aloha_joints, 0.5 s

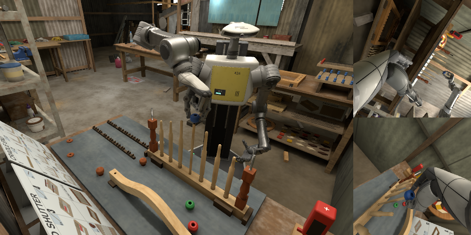R joints 117 62 -98 93 125 -49 -28, 703 -142 1080, 21 -7 -97, 32 95 0, 16, tips 15 28 134, 17 70 135, 7 48 68, -11 46 60. L joints -39 10 -5 101 143 -62 18, 260 138 634, 32 -56 77, -84 22 50, 104, tips 9 10 133, 25 -112 135, 6 -113 135, -11 -113 131. Torso joints 572. Base. Camera 1275 -101 1395, -86 -16 -49, -20 98 2
[-0.688, 0.171, -0.093, 1.755, 2.491, -1.079, 0.306, 1.00, 0.009, 0.010, 0.133, 0.025, -0.112, 0.135, 0.006, -0.113, 0.135, -0.011, -0.113, 0.131, 2.043, 1.080, -1.703, 1.622, 2.188, -0.849, -0.487, 0.15, 0.015, 0.028, 0.134, 0.017, 0.070, 0.135, 0.007, 0.048, 0.068, -0.011, 0.046, 0.060, 0.572, 0.000, 0.000, 0.000]

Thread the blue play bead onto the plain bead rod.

[-0.688, 0.171, -0.093, 1.755, 2.491, -1.079, 0.306, 1.00, 0.009, 0.010, 0.133, 0.025, -0.112, 0.135, 0.006, -0.113, 0.135, -0.011, -0.113, 0.131, 2.036, 1.078, -1.702, 1.619, 2.186, -0.847, -0.491, 0.01, 0.014, 0.035, 0.132, 0.018, 0.064, 0.134, 0.007, 0.048, 0.068, -0.011, 0.046, 0.061, 0.572, 0.000, 0.000, 0.000]
